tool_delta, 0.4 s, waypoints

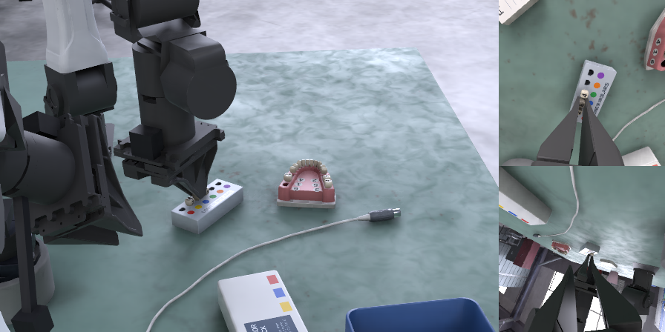R -134 413 631, 47 60 66, -87 46 20, 26. L -75 465 804, 1 100 1, 86 -1 -50, 8. Camera 1359, -1 48 88, 100 3 0

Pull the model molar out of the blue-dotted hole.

R502500497500499499500 L495502500500500464492
